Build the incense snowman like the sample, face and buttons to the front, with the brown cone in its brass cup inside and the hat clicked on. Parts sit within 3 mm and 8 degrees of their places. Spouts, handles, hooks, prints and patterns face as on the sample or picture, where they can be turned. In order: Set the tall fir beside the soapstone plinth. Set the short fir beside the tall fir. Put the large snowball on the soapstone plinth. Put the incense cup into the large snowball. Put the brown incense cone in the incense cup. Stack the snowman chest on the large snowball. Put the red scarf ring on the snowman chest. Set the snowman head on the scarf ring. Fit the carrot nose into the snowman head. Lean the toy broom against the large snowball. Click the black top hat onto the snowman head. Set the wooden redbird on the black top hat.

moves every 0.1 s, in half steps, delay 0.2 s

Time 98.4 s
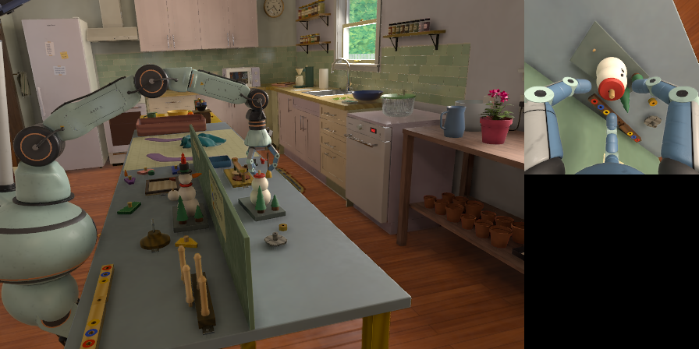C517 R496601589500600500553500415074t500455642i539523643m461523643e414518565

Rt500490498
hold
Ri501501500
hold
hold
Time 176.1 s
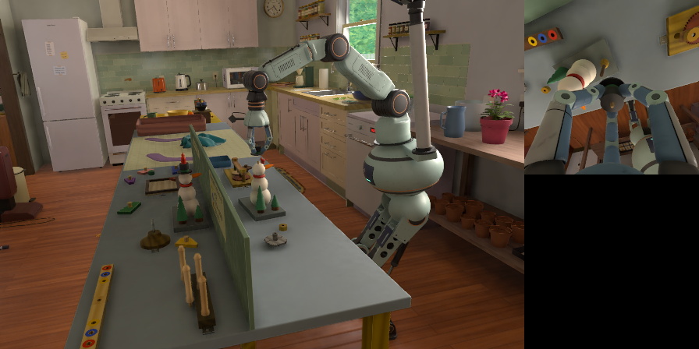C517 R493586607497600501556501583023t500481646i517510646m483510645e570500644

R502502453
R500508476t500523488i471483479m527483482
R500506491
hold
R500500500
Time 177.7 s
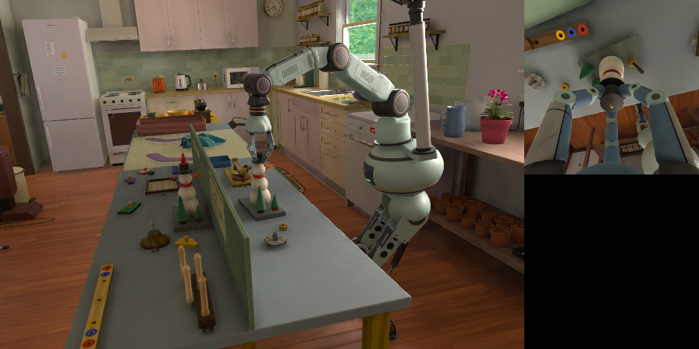C517 R494589589496600500554502584023t500481646i517510646m483510645e569508635

R501510498
R501510498
R501510498
R500510500
hold
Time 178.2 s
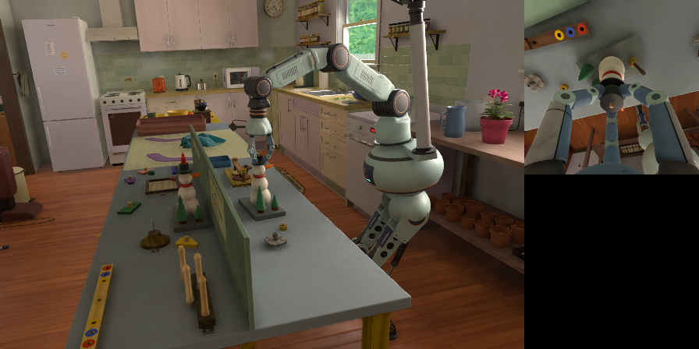C517 R495591589496600500554503584023t500481646i517510646m483510645e568508635

hold
R500504500t500513494i483490491m516490492
R500502500t500501500i498499500m502499500
R500502500t500498500i501501500m499501500
Rt500496500i503502500m497502500
Rt500494500i505503500m495503500
R500498500t500493500i506503500m494503500
R500482500t500495500i504503500
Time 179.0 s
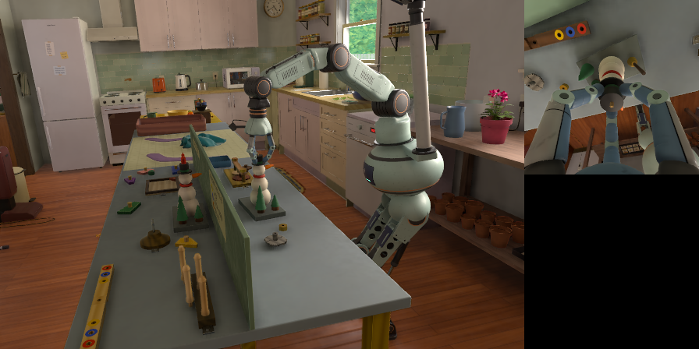C517 R495590589496600500554503584027t500479647i519511647m482511646e569508635

R502464501t500498500i502501500
R500450509500496500500m499500501
R500444520500494500500
R502456538500490500500
R502476556500484500500
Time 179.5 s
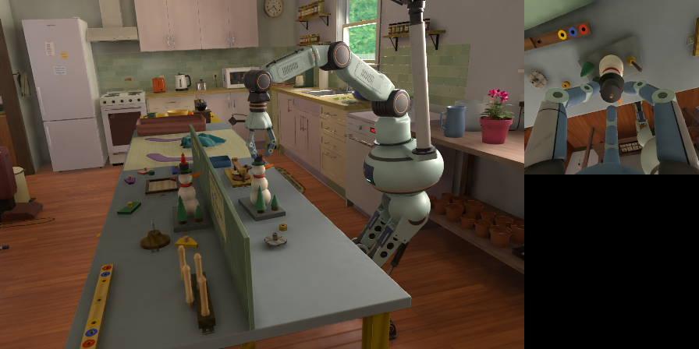C517 R495584589496600500553503585040t500472646i524514646m475514646e570506636

R503500579501478498500
R503518597501472498500
R503528607501470498500
R505532613501468498500
R505532613501468498500
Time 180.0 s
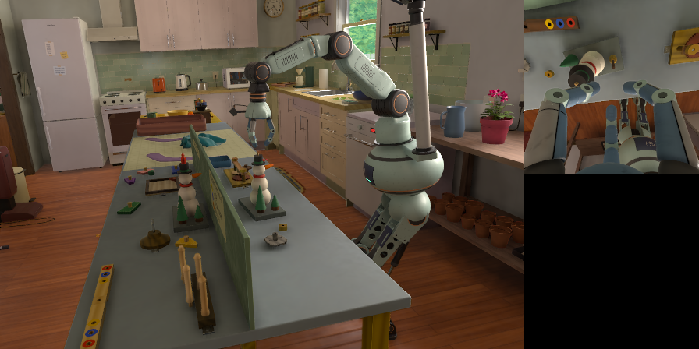C517 R495580607496600499537502593040t500472646i524514646m475514647e573496646

R504532614501466498500
R503532616501466498500
R503532616501466498500
R504532614501466498500
R504532614502468501500
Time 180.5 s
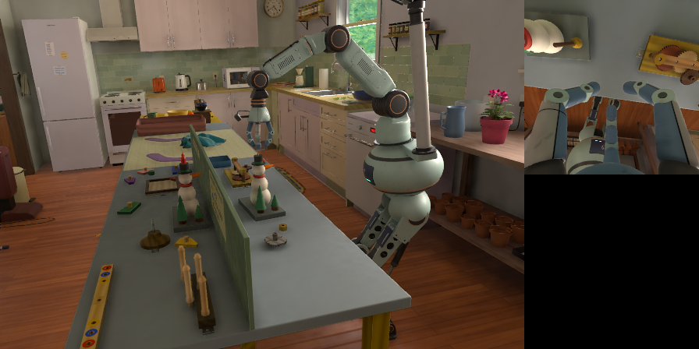C517 R495587635498600498510502599040t500472646i524514646m475514647e574491660

R503532612502468501500
R504532614501466498500
R503532616501466498500
R503532616502466501500
R503532612502468501500
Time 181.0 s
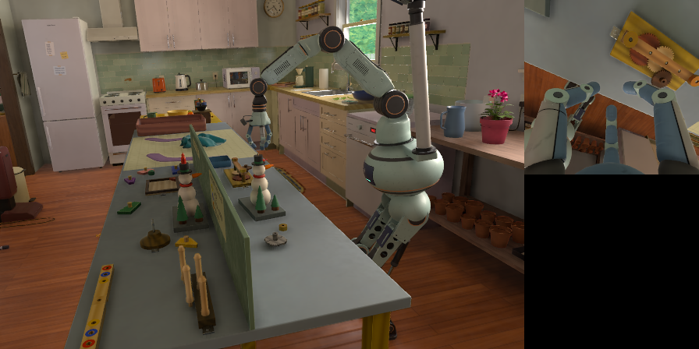C517 R496597670499600498476502597040t500472646i524514646m475514647e572491673

R503532612503468499500
R502532614503466499500
R504532614502466501500
R504532614502466501500
R502532614502468501500
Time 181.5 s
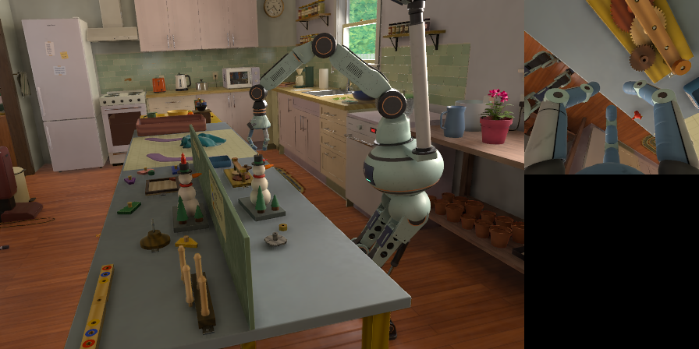C517 R496606702500600499447501585040t500472646i524514646m475514647e568496686

R502532614502468501500
R503532612503468499500
R504534599503470499500
R502534580502476501500
R500530551502486501500
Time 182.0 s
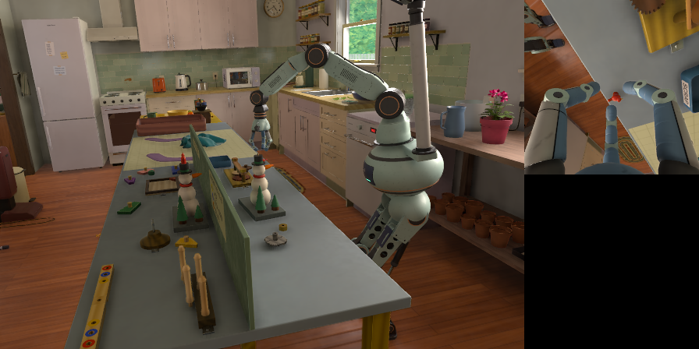C517 R497615733500600499423500564040t500472646i524514646m475514647e564507702

R502524525502492501500
R500514509
hold
hold
hold
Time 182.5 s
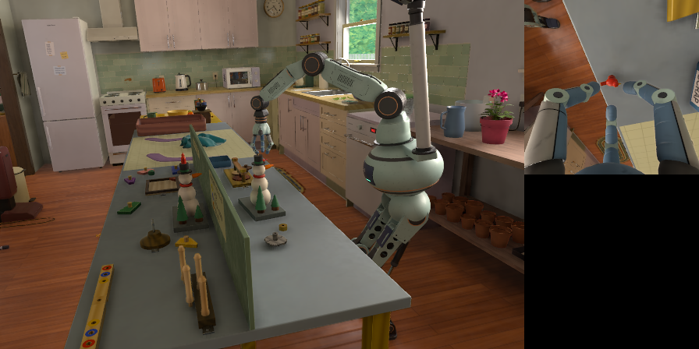C517 R497622746500600500416500554040t500472646i524514646m475514647e562515709

R500514500
R500530500
R500544500
R500552500
R500544500500502500500
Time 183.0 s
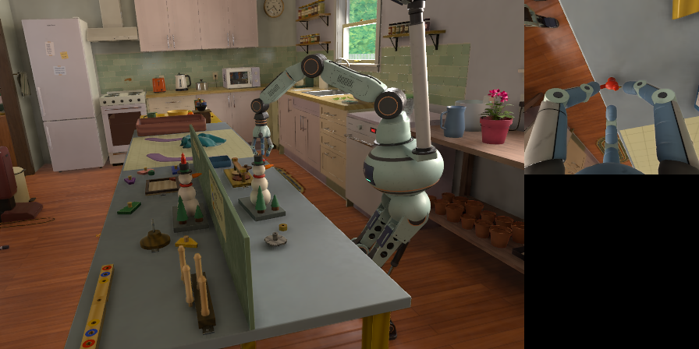C517 R497627746500600501416499554040t500472646i524514646m475514647e562516710

R502530501
R500514500
hold
hold
Rt500505500i496498500m505497500
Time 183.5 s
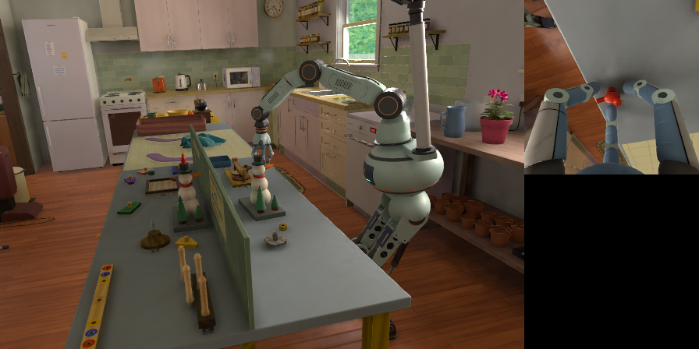C517 R497635746500600500416500555040t500472646i524514646m475514647e559522711

hold
Rt500505500i496498500m505497500
Rt500505500i496498500m505497500
Rt500505500i496498500m505497500
Rt500505500i496498500m505497500
Rt500505500i496498500m505497499
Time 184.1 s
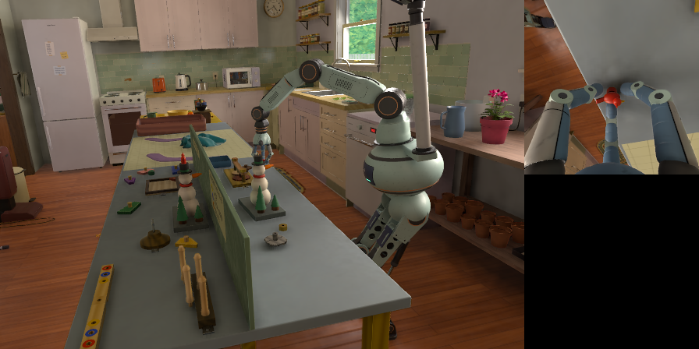C517 R497635746500600500416499554029t500478646i520512647m481511647e559522711

Rt500505500i496497500m505497499
Rt500505500i496497500m505497500
Rt500505500i496497500m504498500
Rt500501499i497499499m502499499
Rt500505497i492496495m507496495
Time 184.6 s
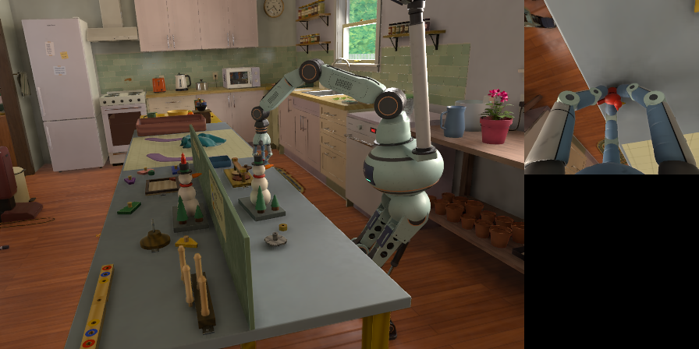C517 R497635746500600500416499554016t500485647i515509647m487507646e559522711

R500502500t500509495i487493492m512493492
Rt500510495i487492492m513493492
Rt500510495
hold
hold
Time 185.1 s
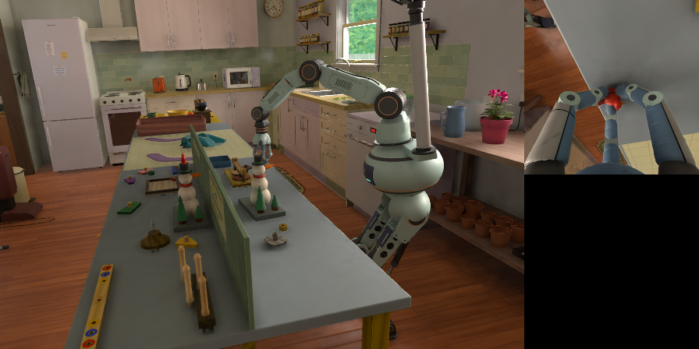C517 R497635746500600500416500555012t500486646i513508646m489506646e559522711

R501484494
R501466485500504500500
R500454462500508500500
R498450439500514500500
R497450417503520499500
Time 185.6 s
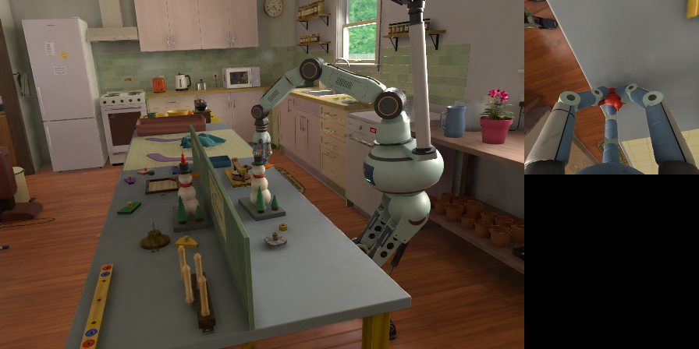C517 R497633745500600500416499555011t500487646i513508646m489506646e560519710

R497452399503522499500
R497454388501524498500
R498458386500526500500
R496462386500526500500
R495464387501526498500
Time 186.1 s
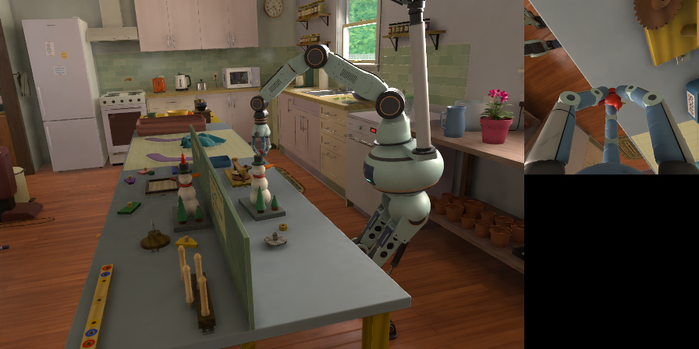C517 R497619721500600502428498570011t500487646i513508646m489506646e563505696

R495464387501526498500
R496462386501526498500
R497462384501528498500
R496464386501528498500
R496464386501526498500
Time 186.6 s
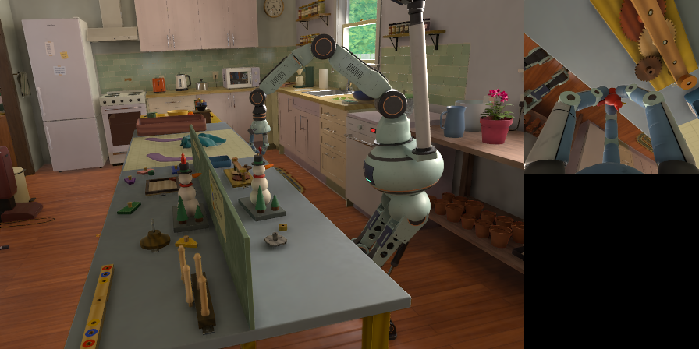C517 R496608689501600504448498585011t500487646i513508646m489506646e567496680

R495464387500526500500
R496464386500526500500
R496462386501526498500
R496464386501526498500
R496464386501526498500
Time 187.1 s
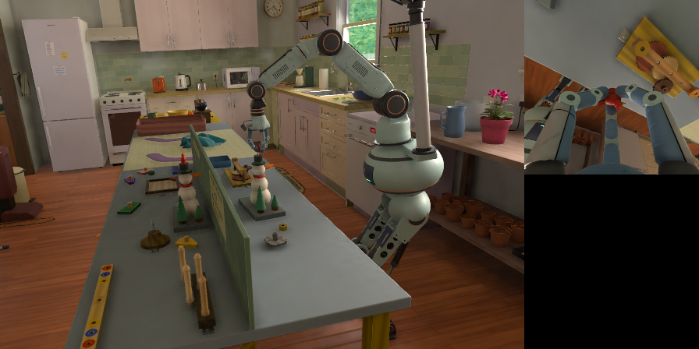C517 R496598658503600504471497596011t500487646i513508646m489506646e570494666

R495464387501526498500
R496464386501528498500
R495464387500528500500
R495464385500526500500
R495466387499524497500
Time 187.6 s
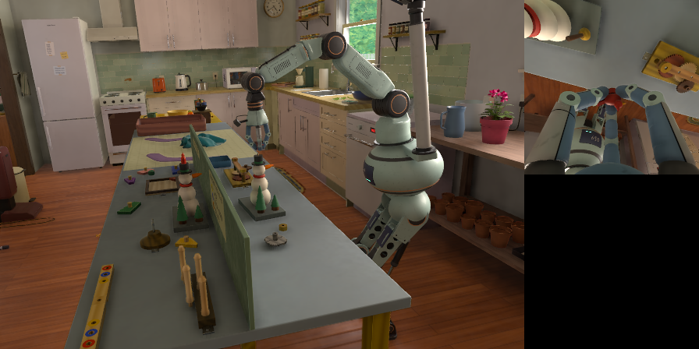C517 R496588626506600505496495600011t500487646i513508646m489506646e569498652

R496470390499526497500
R497478403500522500500
R497486421500518500500
R498498448498512499500
R499508473498506499500
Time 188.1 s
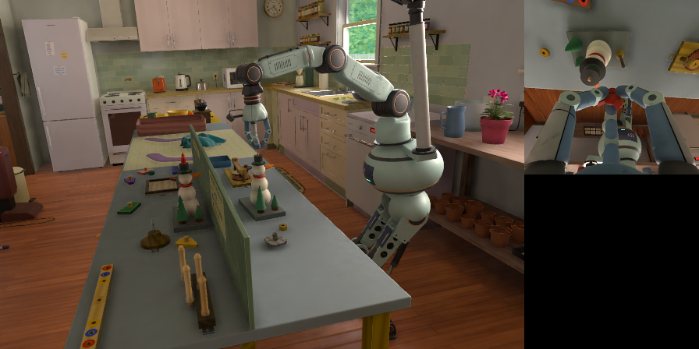C517 R495579596508600504519495598011t500487646i513508646m489506646e566511637

R500506491
hold
hold
R499504502
R497508501501502498500
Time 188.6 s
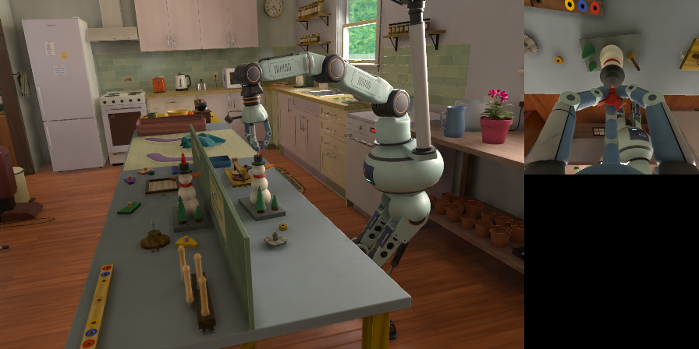C517 R495579588509600503525495597011t500487646i513508646m489506646e564518632

R497510501501504498500
R500512500503504499500
R500512500
R500512500
R500510500
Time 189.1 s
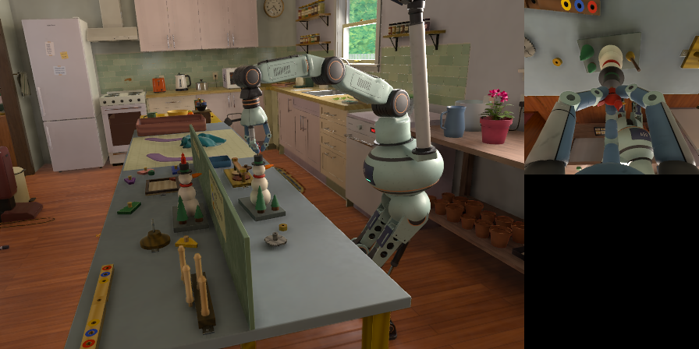C517 R495582589510599504527494596011t500487646i513508646m489506646e563520631

R500510500
R501510498
hold
R500508500
hold
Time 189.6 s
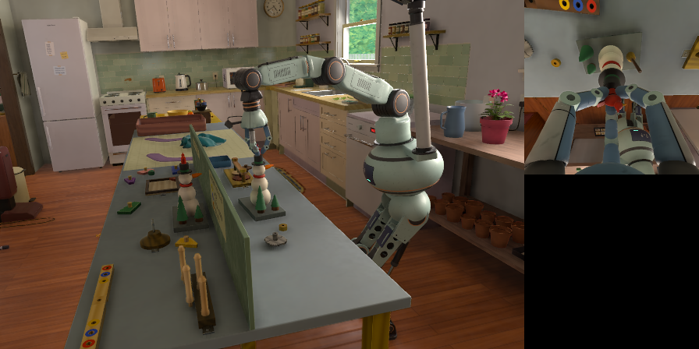C517 R495583588509599504527494596011t500487646i513507645m489506645e563520631

hold
hold
R500510500
R500514500
Ri489492494m512495494
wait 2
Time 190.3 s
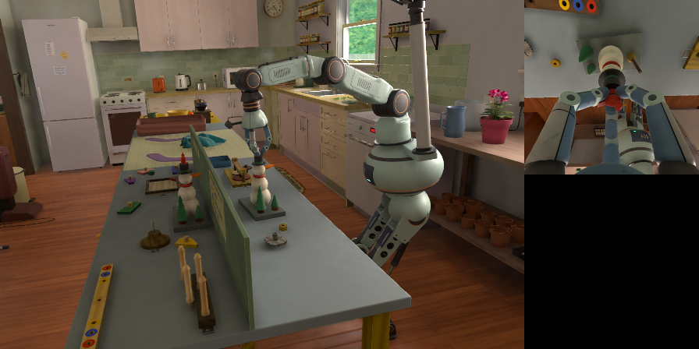C517 R495584588509600504527494596010t500488645i513508645m489505645e563519631

Rt500515492i481487488m519491488
Rt500521487i473483480m527486480
R500512500t500522486i472483479m527486479
R500516500t500521487
R500518500
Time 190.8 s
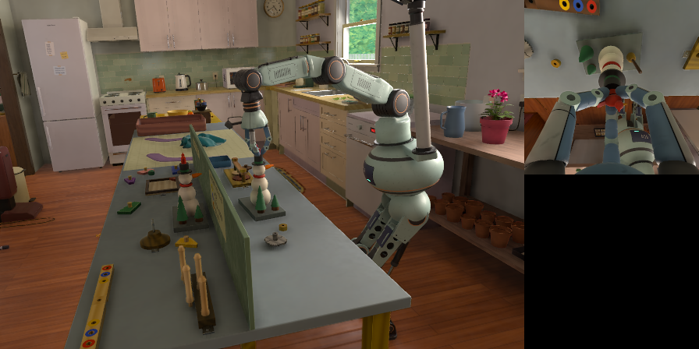C517 R495584588509600504527494596009t500488645i513508645m490505645e563519631

R500520500
R500524500
R500526500m527486479
hold
R500528500
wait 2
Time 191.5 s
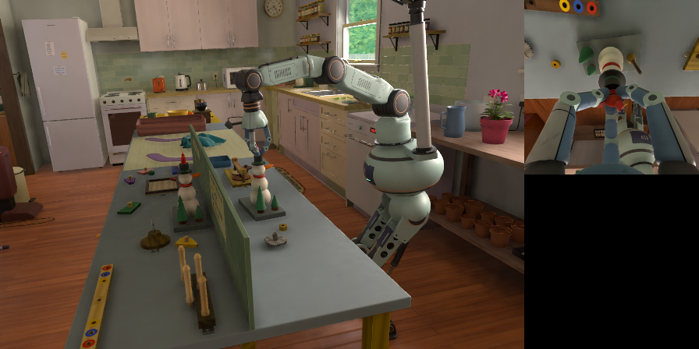C517 R495584588508600503527495596009t500489644i513508645m490505644e563519631

R502514501
R502504501t500516492i478487486m521489486
R500502500t500506497i492495496m508496496
Rt500499500i501501500m499500500
Rt500497500i502501500m498501500
Rt500496500i504502500m496502500
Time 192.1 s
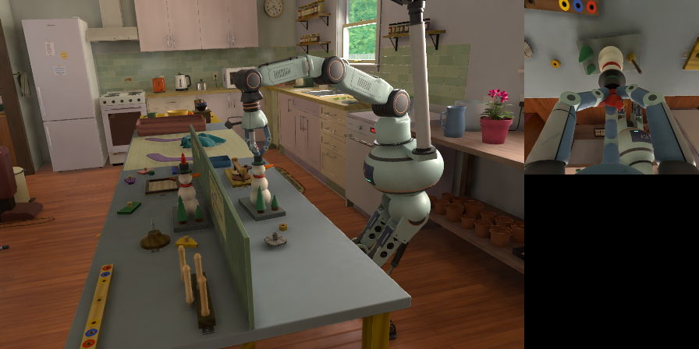C517 R495584588509600504527494596010t500488645i513508645m490505645e564519631

Rt500491500i506503500m492505500
Rt500489502i508504501m491506501
Rt500488502i509505502m494505501
Rt500496501i508504502
R500496500498502504500t500500501i507504502m499501501
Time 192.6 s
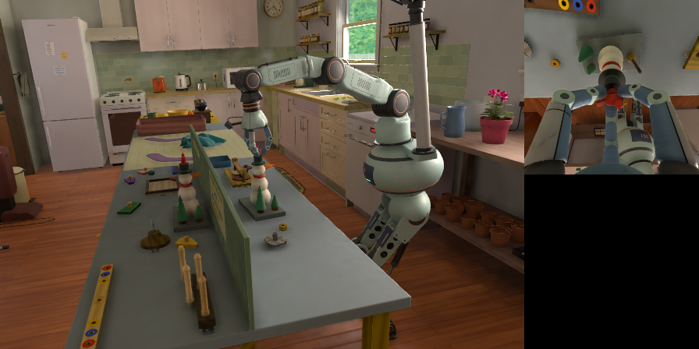C517 R495584589509599504527494596024t500480645i518510645m483509645e563520631

R500492500497502507500
R499486502496504509500i501501501
R499484502496504509500t500501500i496498500
R499484502496504509500i495497500
R499488502497504507500
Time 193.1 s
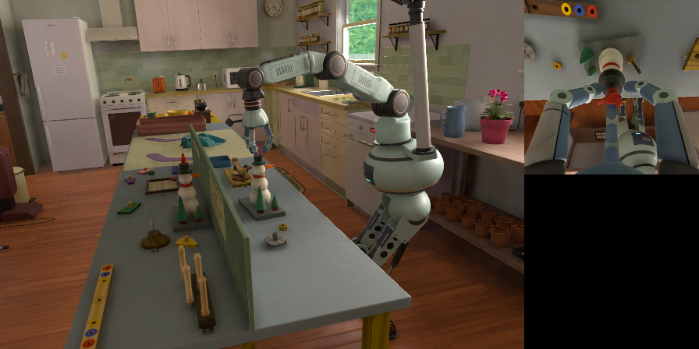C517 R495582589505600502529497596036t500476647i526515647m479512647e566514633

R501494503
hold
R498500499
hold
hold
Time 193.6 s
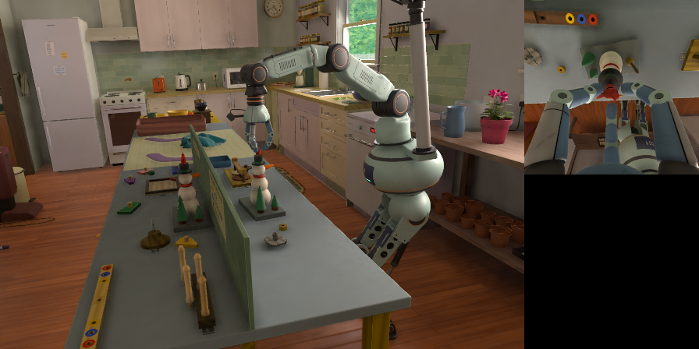C517 R495580589500600499532500595032t500477647i521512647m479512647e568508635

Rt500505500i495497500m505497500
hold
Rt500505500i495497500
Rt500505500i495497500m505497500
Rt500505500i495497500m505497500
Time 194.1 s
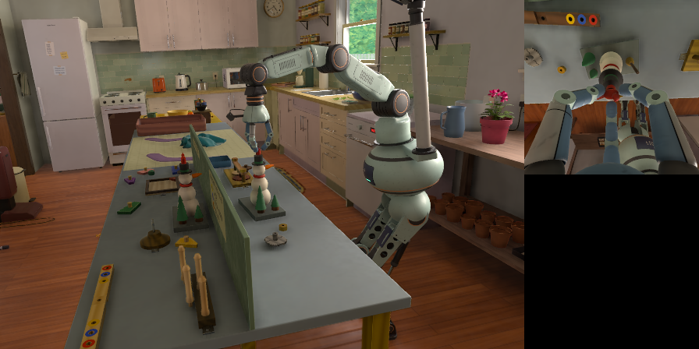C517 R494580589500600499532500595023t500481647i517510647m483510647e568509635

Rt500505500i495497500
Ri495497500
Rt500508496i489494494m511494494
Rt500517490i479488485m522488485
Rt500523485i471484476m529483477
Ri473485479
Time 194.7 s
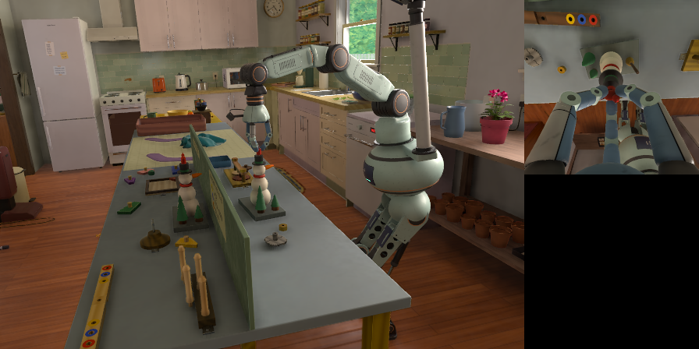C517 R494580589500600499532500595014t500485647i513507648m487508647e568509635

Rt500521487i474486480
Rt500520488
hold
hold
R500502500
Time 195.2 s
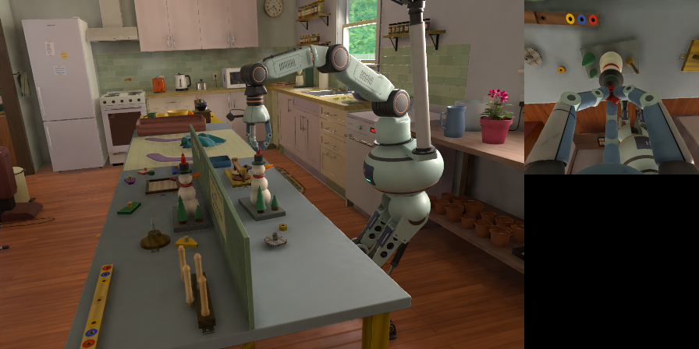C517 R494580589500600499532500595010t500488645i511506646m488507646e568509635

R500506500498500499500
R500508500
R500510500498498499500i474488481
R498514499496498498500
R498518499
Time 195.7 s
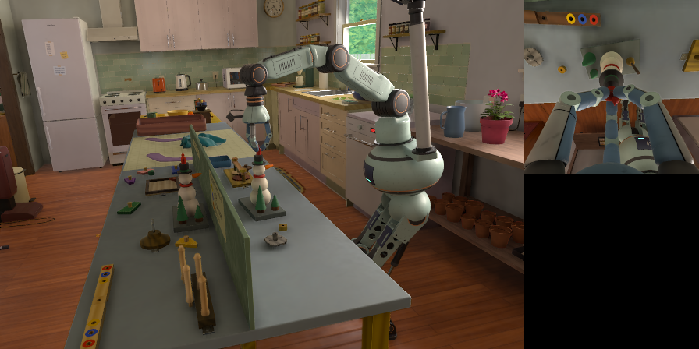C517 R494580589501600498531501595010t500488645i511505645m488507646e568509635

R500520500499500497500
R500520500
R500518500
hold
Ri474486480m528484479
